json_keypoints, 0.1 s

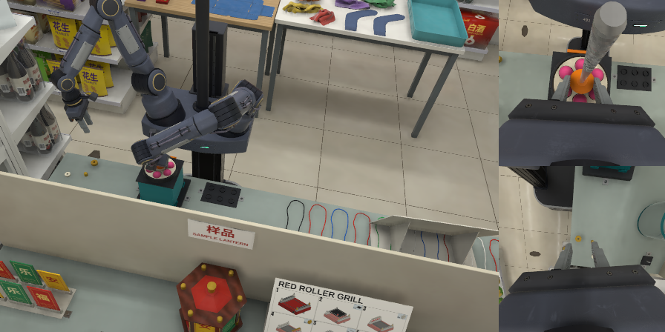R 260 -400 253, -3 20 -98, 99 17 0, 37. L 339 -85 204, -57 1 -82, 2 100 -1, 44. Base. Camera 1426 352 1457, -68 -5 -74, -16 98 8
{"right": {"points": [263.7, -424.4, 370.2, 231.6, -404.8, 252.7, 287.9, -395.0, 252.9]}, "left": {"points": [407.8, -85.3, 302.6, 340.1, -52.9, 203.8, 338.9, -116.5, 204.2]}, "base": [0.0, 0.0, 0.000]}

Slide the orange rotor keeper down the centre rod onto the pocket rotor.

{"right": {"points": [263.7, -424.1, 370.3, 231.7, -404.8, 252.8, 288.0, -394.9, 253.0]}, "left": {"points": [407.5, -85.4, 302.4, 340.3, -45.0, 203.2, 338.8, -124.6, 203.7]}}
